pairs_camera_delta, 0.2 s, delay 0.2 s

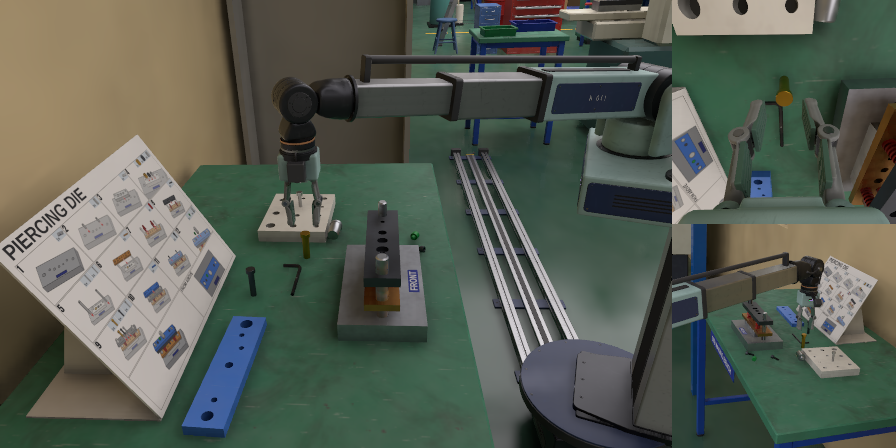R -63 -15 1032, 4 88 47, 100 0 -9, 36. Base. Camera 556, -4 -89 -46

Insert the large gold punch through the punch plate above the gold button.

position x=+1 y=+13 z=+6 rotation rx=+0.1 ry=+0.0 rz=+0.1 grip=-3 | base forward=+0 left=+0 turn_left=+0.0
